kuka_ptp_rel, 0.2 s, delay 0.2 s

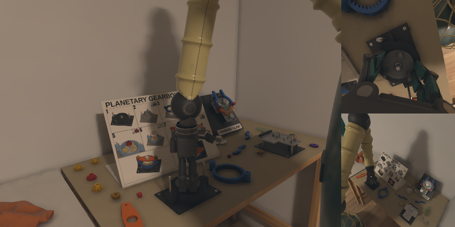R joints 139 2 8 132 -39 -11 12, 535 -171 50, 0 0 -100, -52 85 0, 74. Torso joints 569. Base. Camera 198 386 431, 56 -79 -26, -82 -57 -3

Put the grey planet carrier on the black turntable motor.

PTP_REL {A1 0.18, A2 0.10, A3 0.06, A4 0.05, A5 0.03, A6 -0.17, A7 -0.04}
GRIP(64.3)
